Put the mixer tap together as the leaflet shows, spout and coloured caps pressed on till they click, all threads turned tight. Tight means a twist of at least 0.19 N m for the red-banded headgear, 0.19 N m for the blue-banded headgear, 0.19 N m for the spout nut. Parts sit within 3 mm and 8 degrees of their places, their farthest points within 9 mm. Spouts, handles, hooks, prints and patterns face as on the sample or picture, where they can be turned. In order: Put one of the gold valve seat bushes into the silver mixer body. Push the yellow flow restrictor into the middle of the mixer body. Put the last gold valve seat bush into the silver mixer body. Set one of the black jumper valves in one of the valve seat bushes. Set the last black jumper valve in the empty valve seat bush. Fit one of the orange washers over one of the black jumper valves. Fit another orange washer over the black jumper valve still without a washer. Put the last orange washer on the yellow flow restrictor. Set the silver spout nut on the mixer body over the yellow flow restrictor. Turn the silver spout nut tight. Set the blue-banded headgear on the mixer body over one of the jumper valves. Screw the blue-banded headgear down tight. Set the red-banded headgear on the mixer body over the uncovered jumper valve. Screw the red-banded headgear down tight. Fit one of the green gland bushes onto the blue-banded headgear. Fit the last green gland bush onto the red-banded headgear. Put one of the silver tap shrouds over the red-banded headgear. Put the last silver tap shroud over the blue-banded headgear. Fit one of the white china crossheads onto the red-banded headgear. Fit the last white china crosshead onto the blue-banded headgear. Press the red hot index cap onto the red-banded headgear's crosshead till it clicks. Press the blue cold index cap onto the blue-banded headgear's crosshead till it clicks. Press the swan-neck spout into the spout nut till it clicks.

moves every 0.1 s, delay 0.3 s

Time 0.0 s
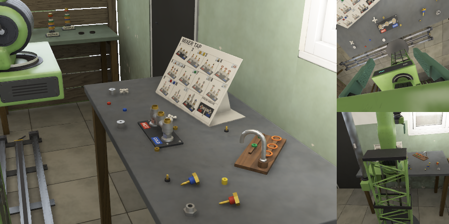C524 R468538547500600500524500403104e397385530

hold
B500502497
B500508489
B500516478
B500524467
B499532457
B497539447
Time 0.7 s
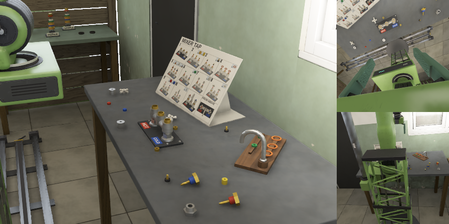C524 R468538547499600500522500402104e396385531

B496545439
B493550432
B489554427
B487558423
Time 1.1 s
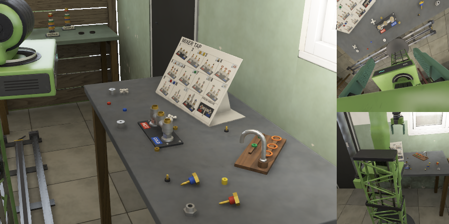C524 R465538547499600500511500401104e392385540

B483559420
B478558419
B476555420
B474552423
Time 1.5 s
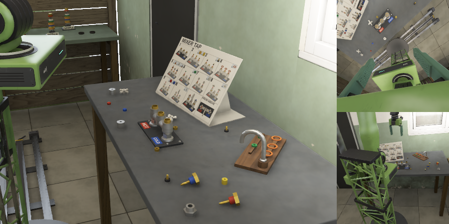C524 R456538548500600500486500401104e384385556

B472547428
B472542433
B473536440
B476529448
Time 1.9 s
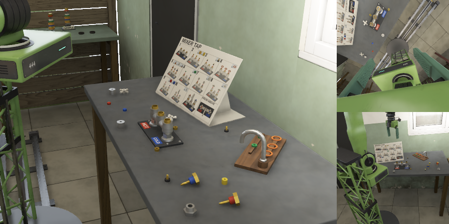C524 R441538549499600500464500407104e374385574

B480523457
B484516467
B489510478
B495505490
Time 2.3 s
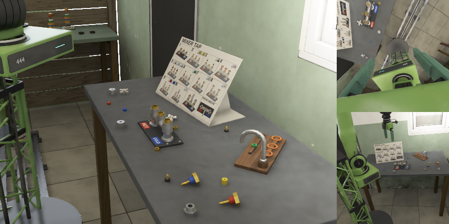C524 R427537551500600500448500414104e365385588

hold
hold
hold
hold
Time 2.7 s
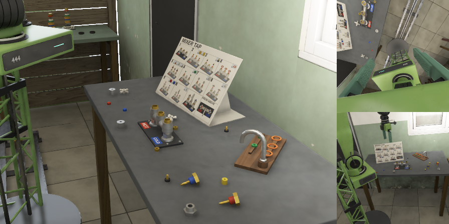C524 R422538552500600500444500417104e362385593

hold
hold
R503502499500498500460
R507505497500495500460
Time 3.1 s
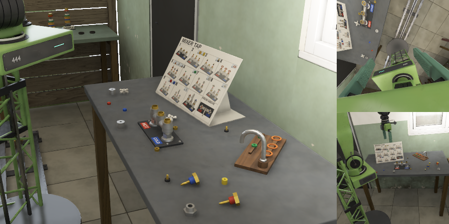C524 R422538552500600500444500417104e362385593

R514510494500491500460
R520514493500487500460
R525518491500484500460
R526520490500482500460
R527521489500481500472
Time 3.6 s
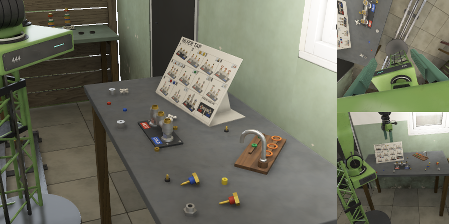C524 R425540550500600500450500413083e367385590

R528520489500480499500
R528520489500481499500
R528520489500481500500
R528520489500481500500
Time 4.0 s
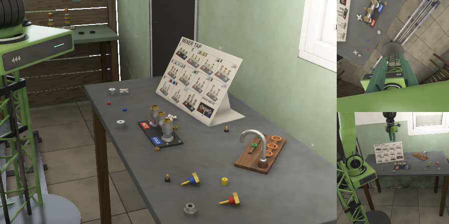C524 R436548546499600500474500404026e383388581

R528521489500481499500
R527520490500481499500
R528520490500481500500
R528520490500481500500
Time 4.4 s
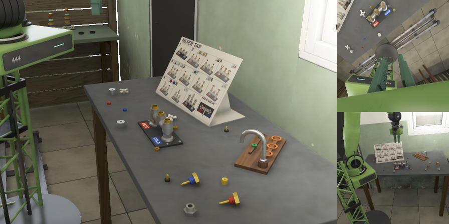C524 R448557542499600500502500400026e399393571

R528520489500481499500
R528520489500481499500
R528521489499481500500
R528521489499481500500
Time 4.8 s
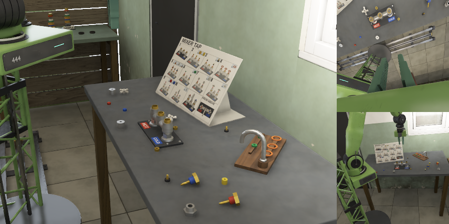C524 R460565537499600500531501405026e414400564

R527520490500481499500
R527519489500482499500
R526519490500483500500
R523517492500485500500
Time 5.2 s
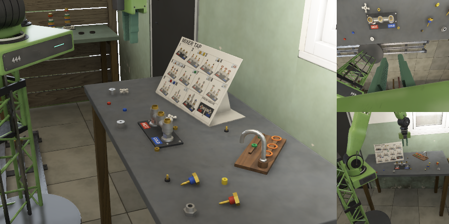C524 R472574533499600500556500417026e428407558

R518513493500487499500
R512509495500491499500
R509506496500494500500
R506504498500496500500
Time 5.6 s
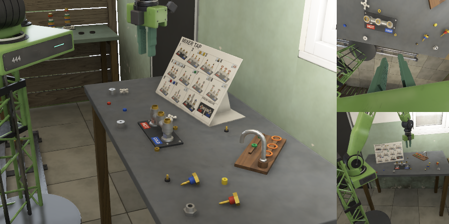C524 R483582529499600500575501434026e439415553

R503502499
hold
hold
hold
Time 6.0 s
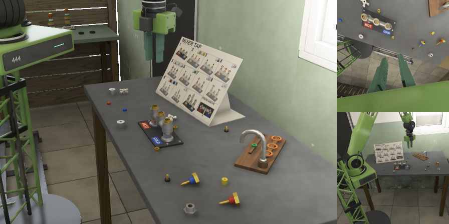C524 R487585527499600500582501443026e443418551

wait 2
R500501500
R500504500e500504500
R500509500e499509501
R500514500e499514501
R500517500e499518501
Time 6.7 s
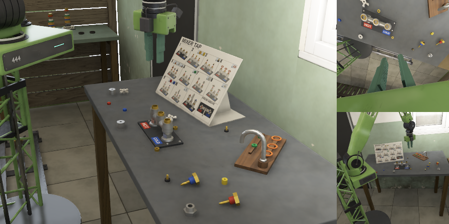C524 R488586527500600500582500443026e443418551

R500522500e500521500
R500526500e502524499
R500528500e504525498
R500524500e502523499
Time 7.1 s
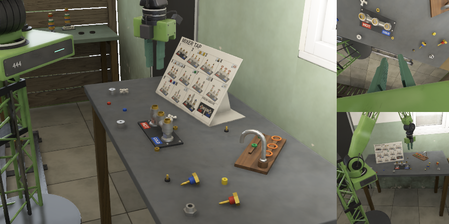C524 R488591527500600500582500443026e443424551

R500521500e500521500
R500520500e500521500
R500522500e501521500
R500521500e500520500
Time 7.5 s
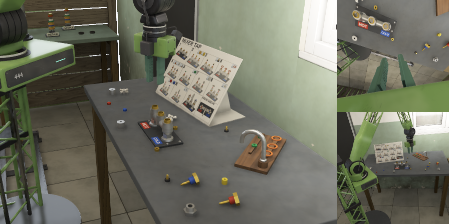C524 R488602527500600500582500443026e445434550

R499521500e500521500
R500520500e499520501
R500521500e500521500
R500520500e500520500
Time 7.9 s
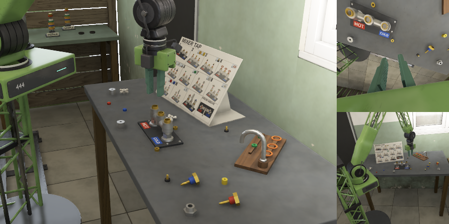C524 R488611527500600500582500443026e445443550

R500520500e500520500
R500520500e500520500
R500520500e499520500
R500520500e499520501
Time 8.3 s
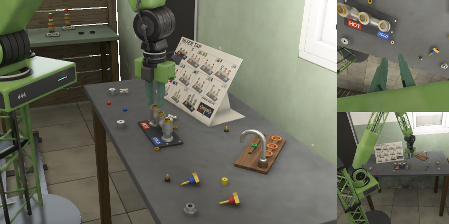C524 R488619527500600500582500443026e445452550

R500520500e499521501
R500522500e500521500
R500522500e501522500
R500521500e500521500
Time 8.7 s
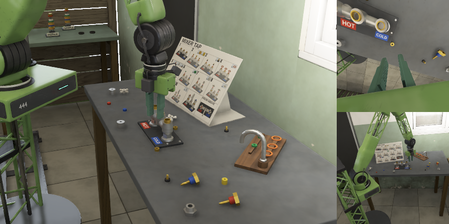C524 R488629527500600500582500443026e444461550

R500521500e500521500
R500521500e500521500
R500520500e499520501
R500517500e497518502
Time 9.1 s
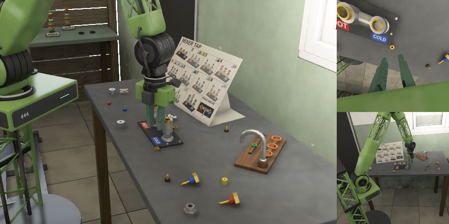C524 R488638527500600500582500443026e445470550

R500513500e495515503
R500508500e497510502
hold
hold
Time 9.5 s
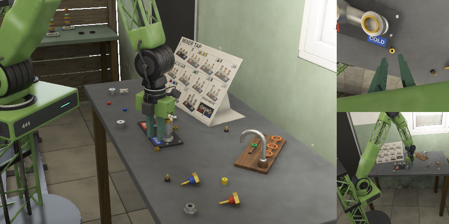C524 R488647527500600500582500443026e444479550

hold
hold
hold
R500501500500498500500
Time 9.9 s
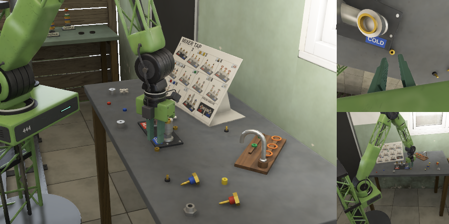C524 R488648527500600500582500443026e443481551

R500501500500495500500
R501500500500491500500
R501500500500487500500
R501501501499485500500
R501501501499484500500
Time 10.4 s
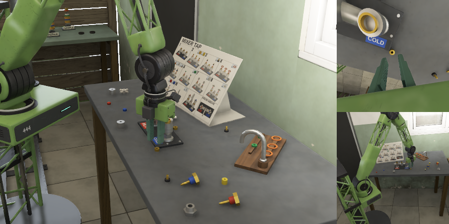C524 R488649527500600500584500446026e443481551

R501500501500485500500
R500500500500488500500
R500500500500491500500
R501500501500494500500
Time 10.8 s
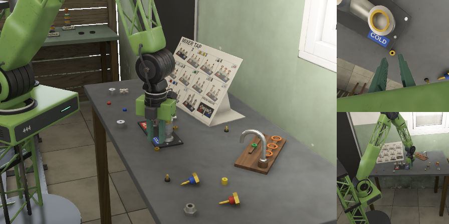C524 R488649527500600499593500464026e444481551

R501500500500497500500
R500501500500498500500
hold
R500500500
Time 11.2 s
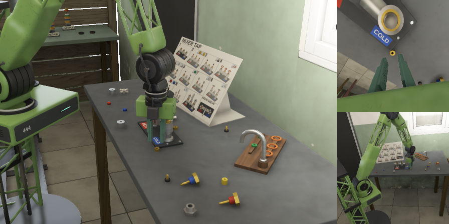C524 R488649527500600500598500478026e444481551

hold
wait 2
R500504500
R500509500
R500514501
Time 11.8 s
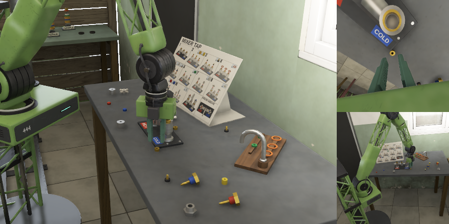C524 R488649527500600500598500480026e444481551

R500516501
R500514500
R500510500
R499506500
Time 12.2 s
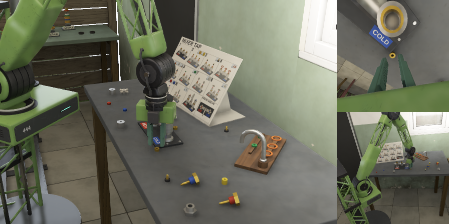C524 R488653527500600500598500480026e446483550

R500504500
hold
hold
R500500500500500500483
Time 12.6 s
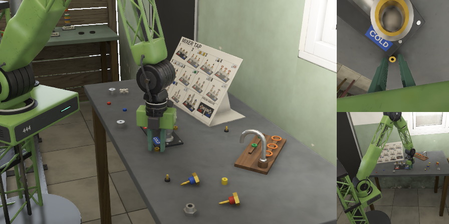C524 R488657527500600500598500480026e450486548

hold
hold
hold
hold
R500500500500500500494
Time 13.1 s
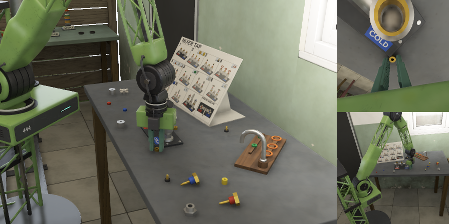C524 R488657527500600500598500480015e450487548

hold
hold
R500494500500500500504
R500487501
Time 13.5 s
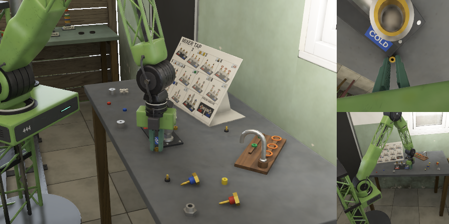C524 R488657527500600500598500480014e450487548

R501476503500503499500
R503469506500506499500
R505468512499510498500
R508474516499514497500
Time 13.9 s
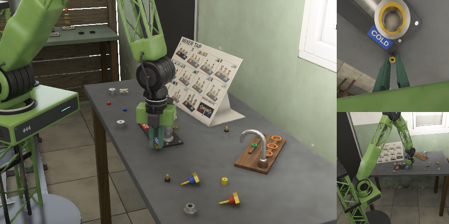C524 R488653528500600500598500479014e448485549

R510478518499517497500
R510479519499517497500
R510481519498516497500
R508483517498516497500
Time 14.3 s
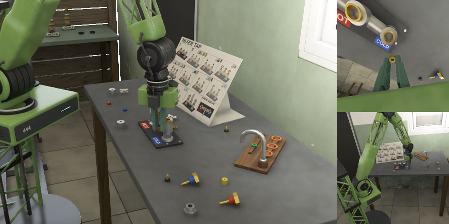C524 R491641533503600498593496463014e440477557

R506489514499513498500
R505494510500509498500
R504502506500506499500
R502508504500504499500
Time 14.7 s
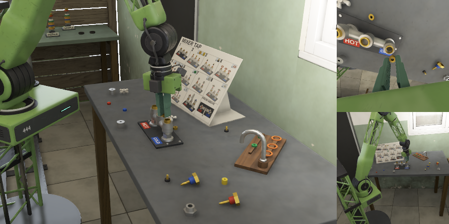C524 R494634540506600494582492444014e435472566

R501509502
R500505500
R500502500
R500501500
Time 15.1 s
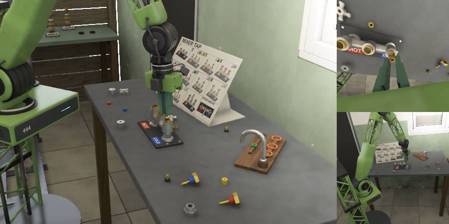C524 R496634543508599493576490436014e435472568

hold
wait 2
R501503500
R501506500
R501507500
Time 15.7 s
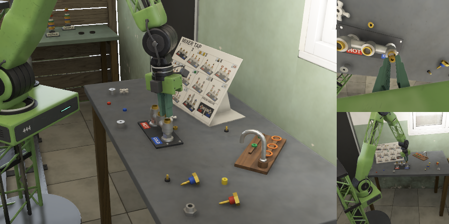C524 R496635543508599493576490436014e437472568

R500505500
R500504500
R499503500
hold
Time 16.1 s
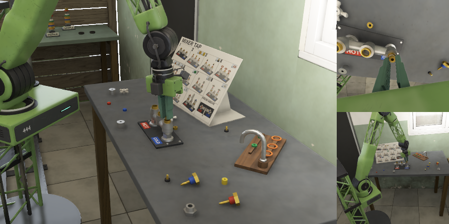C524 R496637543508599493576490436014e438473567

R499502501500500501500
R499502501502500503500
R499502500504500505500
R500501500505500505500
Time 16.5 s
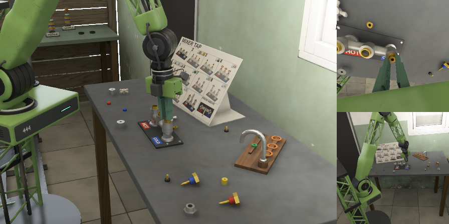C524 R496638543508599493576489436014e439474567

R500500501504500504500
hold
R500500500501500501500
R500500500
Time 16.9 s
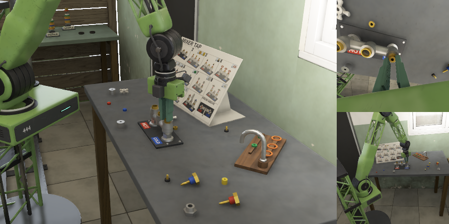C524 R496639543502600499576498435014e441475565

hold
R500499500500500500510
R500500500500500500507
hold
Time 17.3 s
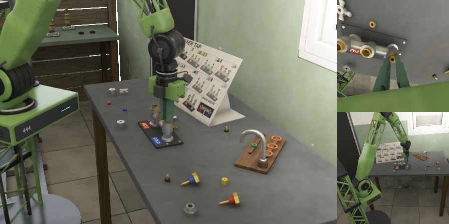C524 R496639543500600500576500435014e441476565

hold
hold
hold
R500495499
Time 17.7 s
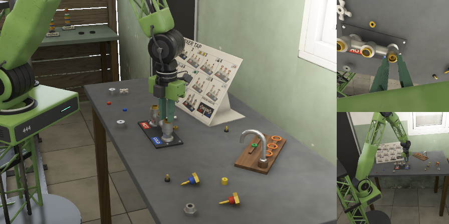C524 R496639543500600500576500435021e441476565

R501490497499501500504
R505489491499502500500
R512494483500504500500
R519502471500507500500
R524508462500509500500
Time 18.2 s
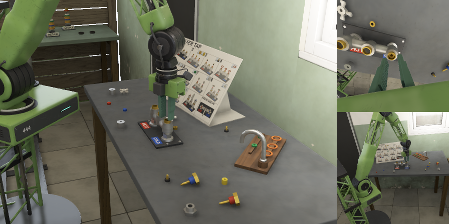C524 R496636543500600499576499435025e440475565

R528511457500510500500
R529511455500510500500
R529511455500511500500
R529511455500511500500
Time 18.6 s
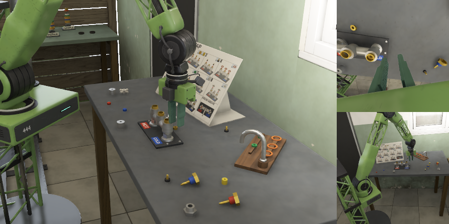C524 R505637529500600500568500427025e443478559

R529511455499511499500
R529511455499511499500
R528511456500510500500
R527510458500510500500
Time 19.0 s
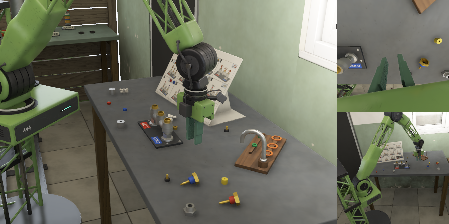C524 R517642510499600500556501417025e452488547

R523508464499509499500
R519507471499507499500
R514505480499505500500
R509503486500503500500
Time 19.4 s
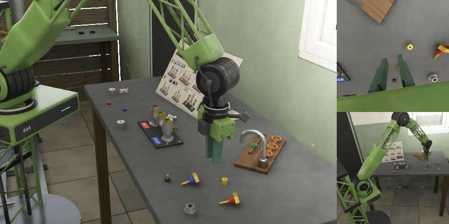C524 R529646492499600500542501409025e459500535

R505501492
R503502495500501499500
hold
hold
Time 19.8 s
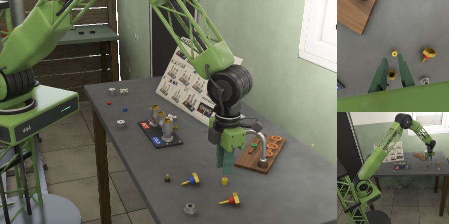C524 R534648484499600500537500407025e463506530

R500499500
hold
hold
hold
R500506500
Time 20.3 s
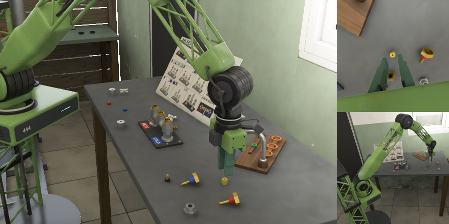C524 R535648483500600500536500407025e463507529

R501513501
R501516501
R500515501
R500511500
R500507500
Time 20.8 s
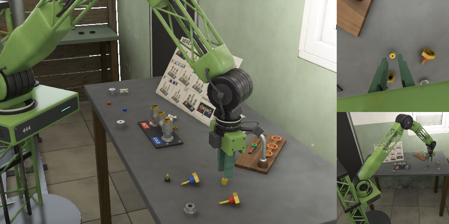C524 R535651483500600500536500407025e464508528

hold
hold
R500500500500500500484
hold
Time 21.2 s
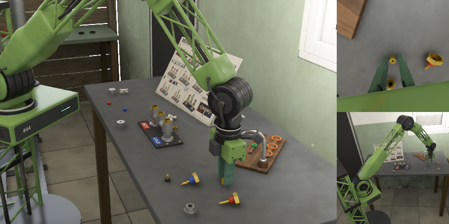C524 R535655483500600500536500407025e466511527

hold
hold
hold
R500500500500500500494
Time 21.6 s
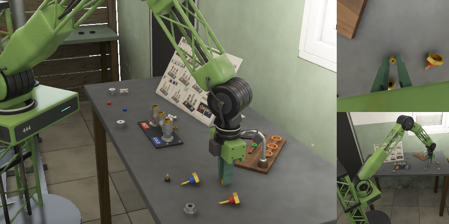C524 R535656483500600500536500407019e466511527

hold
hold
R500494500
R499487501
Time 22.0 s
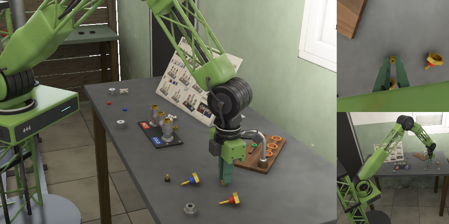C524 R535656483500600500536500407014e466511527

R497478506
R493473513499500500500
R486475525
R479481535499500500500
R475488541498500500500
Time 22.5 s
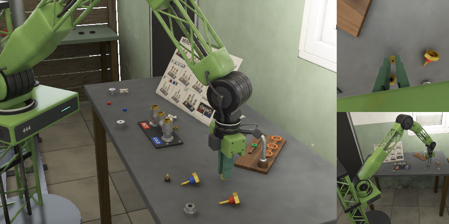C524 R535651484500600500536500407014e464507529

R474489544
R473490546499500500500
R473491545499500500500
R474490545499500500504
